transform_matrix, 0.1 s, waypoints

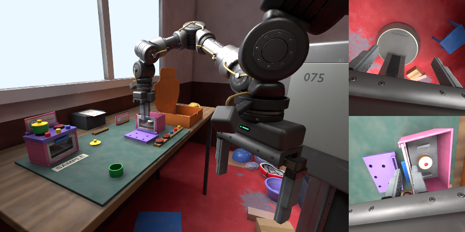R 295 -632 888, 0 0 -100, -81 -59 0, 22. L 315 -39 931, 0 0 -100, 0 -100 0, 110. Camera 537 125 1122, -44 -85 -28, -89 46 2
right matrix: 0.590 -0.807 0.001 0.295 -0.807 -0.590 -0.003 -0.632 0.003 0.001 -1.000 0.888; gripper: 0.022
left matrix: 1.000 0.001 -0.001 0.315 0.001 -1.000 0.001 -0.039 -0.001 -0.001 -1.000 0.931; gripper: 0.110

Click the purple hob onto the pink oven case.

right matrix: 0.590 -0.807 0.001 0.306 -0.807 -0.590 -0.005 -0.609 0.005 0.001 -1.000 0.925
left matrix: 1.000 0.008 0.000 0.314 0.008 -1.000 0.000 -0.039 0.000 0.000 -1.000 0.930
